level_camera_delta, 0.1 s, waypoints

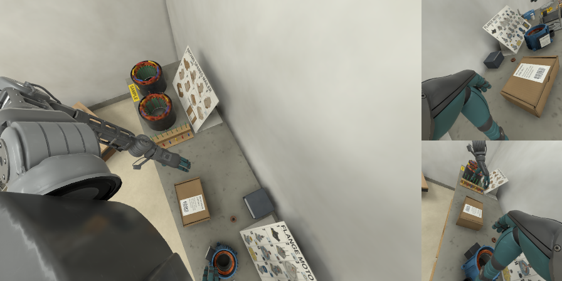R -14 787 -260, 1 100 8, 9 -8 99, 96, tips 15 -12 123, 21 106 124, 4 106 126, -13 107 122. L -169 859 196, 9 100 -2, -97 9 24, 96, tips 15 13 123, 21 -106 124, 4 -106 125, -12 -107 122. Base. Head 55 69. Camera 1028, 0 93 36, 100 0 0

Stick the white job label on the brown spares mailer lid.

done
